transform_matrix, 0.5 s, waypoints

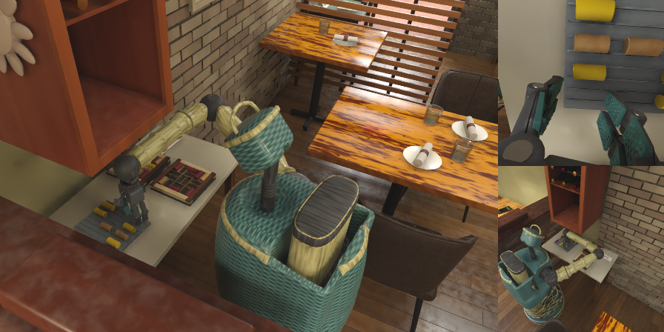R 550 92 74, 0 -1 -100, 99 -15 0, 60. Base. Camera -338 755 1202, 40 -66 -64, -83 -55 5
matrix: 0.154 0.988 -0.001 0.550 0.988 -0.154 -0.005 0.092 -0.005 -0.001 -1.000 0.074; gripper: 0.060
base: 0.000 0.000 0.000

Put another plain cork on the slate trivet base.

matrix: -0.068 0.998 0.001 0.553 0.998 0.068 0.005 0.163 0.005 0.001 -1.000 0.071
